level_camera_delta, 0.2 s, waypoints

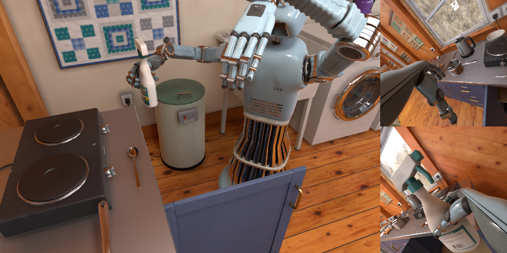R -199 499 998, 41 26 -87, -91 0 -42, 54, tips 15 46 130, 25 116 128, 6 118 128, -12 118 123, -28 116 106. L 107 276 586, 0 100 0, 46 0 89, 108, tips 16 -23 126, 25 -155 127, 6 -155 127, -11 -156 122, -28 -156 103. Camera 1512, -2 60 80, 100 3 0

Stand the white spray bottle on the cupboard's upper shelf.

R513532532500499500486t501515500i498486498m500492498r500495499l500499500 L501500500500500500500
